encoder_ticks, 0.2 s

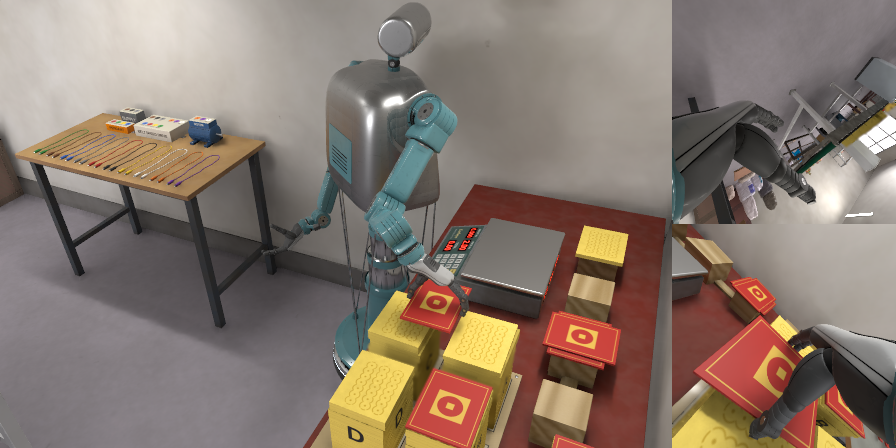R joints -41 13 123 88 66 -94 -49, -196 -645 1025, -1 -4 -100, 62 -78 2, 96, tips 15 -21 118, 21 114 120, 4 114 121. L joints -10 12 -123 28 112 -49 14, -380 236 740, -92 2 39, 39 1 92, 96, tips 15 12 123, 21 -106 124, 4 -106 125. Torso joints 400. Base. Camera -775 -1517 1933, 30 78 -54, 92 -40 -7
1581,2191,3445,3045,2798,979,1489,96,15,-21,118,21,114,120,4,114,121,1938,2186,650,2365,3323,1492,2210,96,15,12,123,21,-106,124,4,-106,125,400,0,0,2048

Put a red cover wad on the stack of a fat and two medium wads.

1543,2163,3476,2980,2835,979,1417,96,15,-19,119,21,110,121,4,113,121,1939,2187,650,2366,3323,1492,2211,96,15,12,123,21,-106,124,4,-106,125,400,0,0,2048
